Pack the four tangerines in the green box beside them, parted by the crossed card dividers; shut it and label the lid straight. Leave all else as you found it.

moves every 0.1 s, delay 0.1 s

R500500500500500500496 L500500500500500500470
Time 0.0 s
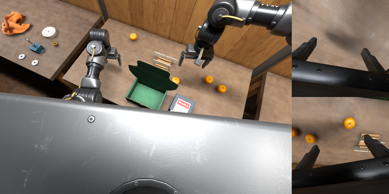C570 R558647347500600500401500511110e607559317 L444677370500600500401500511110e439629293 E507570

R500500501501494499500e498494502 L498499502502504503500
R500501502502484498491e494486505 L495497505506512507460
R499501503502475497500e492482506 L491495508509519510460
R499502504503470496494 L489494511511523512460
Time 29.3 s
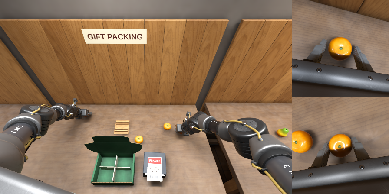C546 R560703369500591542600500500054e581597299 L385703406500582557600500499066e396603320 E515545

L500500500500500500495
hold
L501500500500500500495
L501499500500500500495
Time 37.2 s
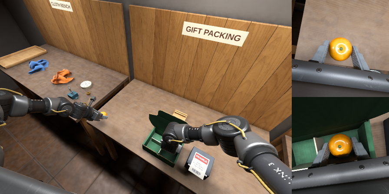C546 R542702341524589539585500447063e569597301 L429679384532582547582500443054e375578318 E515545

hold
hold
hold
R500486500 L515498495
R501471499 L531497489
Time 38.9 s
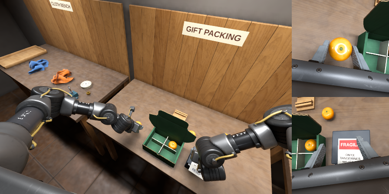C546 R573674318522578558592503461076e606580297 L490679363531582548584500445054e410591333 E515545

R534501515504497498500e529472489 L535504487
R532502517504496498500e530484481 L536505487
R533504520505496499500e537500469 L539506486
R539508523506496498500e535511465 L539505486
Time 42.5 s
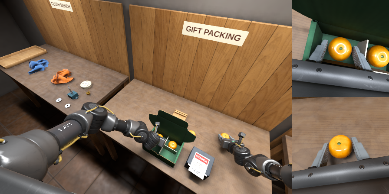C546 R630702357517557580598500479054e622608268 L522701354530582549585500447061e445608328 E515545

R495473497499501500500 L499472500500501500497
R484469489498502501500 L497462500500502501500
R470473478496503503500 L491461499499506503500
R461478471494504503500 L478467498498515507495
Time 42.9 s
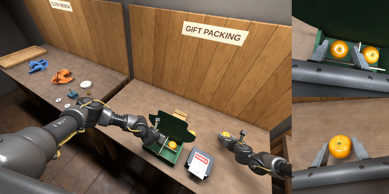C546 R623691352518560578597501476054e632597265 L520687354531583547582502443058e439602332 E515545

R458481470494504503500e512483496 L465473499497524512500
R455483469494504503500 L457476502496529514495
R456483469494504503500 L457476507496530514500
R455484468493504503500 L461477512496530511495
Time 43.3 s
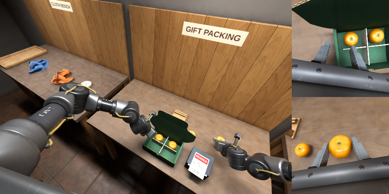C546 R606684339520568571595503470054e636592263 L505677355531590532554511417048e427586339 E515545

R456484468493505503500 L466477516496531509500
R455485469493505503500 L470478520496532507495
R454487472493505503500 L472479523496532505500
R459490480495504502500 L477482521496526503495
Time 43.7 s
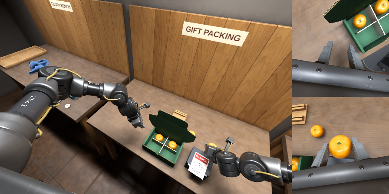C546 R587678326521576562593503464054e634597262 L492667363531594513510510401038e417572342 E515545

R465494487496503502500 L482485518497521503500
R469497491496503502500e466553486 L485487516498519503495
R470498493496503502500e451563482 L485487516498518503500
R470499497496504501500e436569475 L484487517498518503500
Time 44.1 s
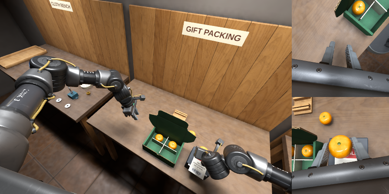C546 R573675322521580556592504460054e621618257 L484661370529596500480506402028e417564343 E515545

R468502499496504501500e427564469 L483487518498518503500
R467504498496504500500e431549473 L483487517498518503500
R460506501495504501500e438533487 L483487516498518503500
R451508506494505502500e443518505 L485487516498517502497
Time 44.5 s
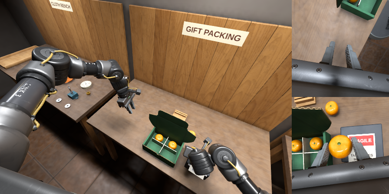C546 R559677322523584550589503455054e593639247 L478656378524597490455502411028e423558344 E515545

R446509509494505502500e447508518 L490492511498511502500
R446509510494505502500e453501523 L496498505499504501500
R453508509495504502500e462497522 L499500501
R463506506496503501500
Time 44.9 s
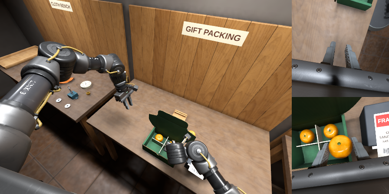C546 R537681326524588540585501448054e573640255 L475654380522597486447500415025e427556345 E515545

R479502503
hold
R500499499500500501500
hold
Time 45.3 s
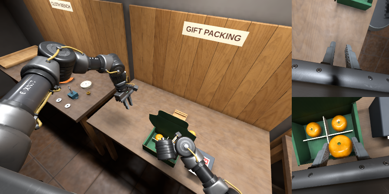C546 R532682327524589538585500447054e568639258 L475654381522597486447500415025e427556345 E515545

hold
hold
R500500500
R501504501
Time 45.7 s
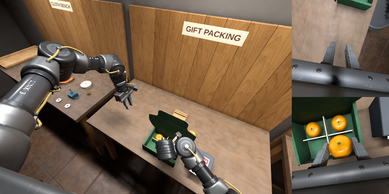C546 R532682327524589538585500447054e569639258 L475654381522597486447500415025e427556345 E515545

R503513504
R504521505
R503527503 L500500500
R501527501
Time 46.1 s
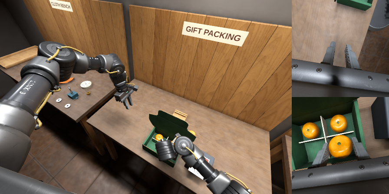C546 R533690328524589539585500447054e576634265 L475654381522597486447500415025e427556345 E515545

R501524500500500500500
R500520499
R500517499
R500512500500500500510
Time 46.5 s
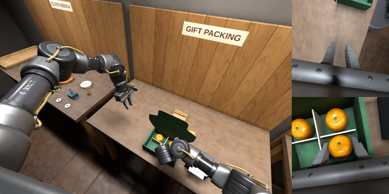C546 R533699329524589539585500447054e579631270 L475654381522597486447500415025e427556345 E515545

R500505500500500500507
hold
hold
hold
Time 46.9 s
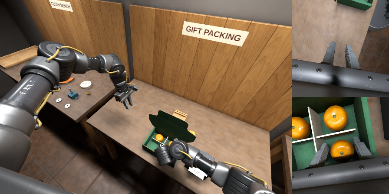C546 R533701329524589539585500447061e579629272 L475654381522597486447500415025e427556345 E515545

hold
hold
hold
hold
R500485500
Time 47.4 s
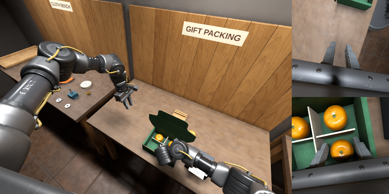C546 R533701329524589539585500447061e579629272 L475654381522597486447500415025e427556345 E515545

R500470499500499500500
R505462499500496500500
R513462498501491500504
R530468497502481500500e522513469
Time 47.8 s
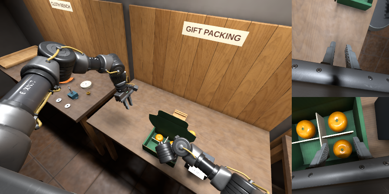C546 R534689328522589539587500450061e577636263 L475654381522597486447500415025e427556345 E515545

R544477495503472500506e554500473
R551480494504467500500e580482482
R551481493503466501503e590467485
R549482492503466501500
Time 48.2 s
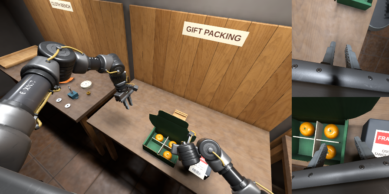C546 R549680327507587548598502482067e597634255 L475653381522597486447500415025e427556345 E515545

R548481491503465501503
R545480491503465501500
R545481494504465501503
R539486499504465501500
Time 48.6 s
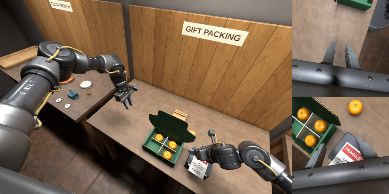C546 R569672323482586549595502531073e628617245 L475654381522597486447500415025e427556345 E515545

R532493507503467501500
R522504523502477501500
R512514537502488501500
R499522545501495500500
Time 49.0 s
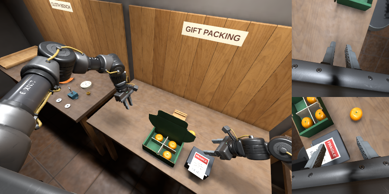C546 R583670329460583539571501570076e635607248 L475653381522597487447500415025e426556345 E515545

R490525547501498500500
R486526547501499500500
R487526545501499500500
R489522539501499499500
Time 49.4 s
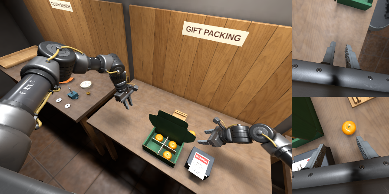C546 R580681348457582539568501573076e622610265 L475654381522597486447500415025e427556345 E515545

R491517529
R495509516500500499500
R498503505
hold
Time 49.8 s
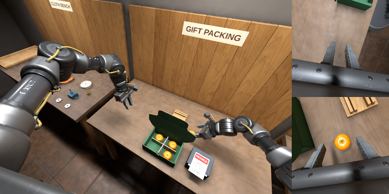C546 R577687358457582538567500574076e615610273 L475654380522597486447500415025e427556345 E515545

hold
R499511500500500500495
R497522501
R495527503
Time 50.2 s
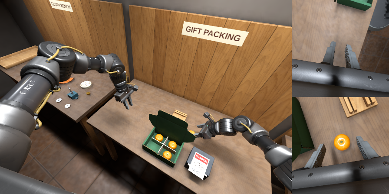C546 R577690359457582538567500574073e611611276 L475653381522597486447500415025e427556345 E515545

R496526504500501500495
R495523504
R495520504
R497512503
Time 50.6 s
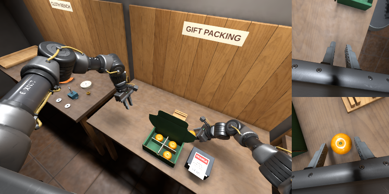C546 R575700360457582538567500574066e603612280 L475654381522597486447500415025e427556345 E515545

hold
R500501500500500500500
R500500499500500500495
hold
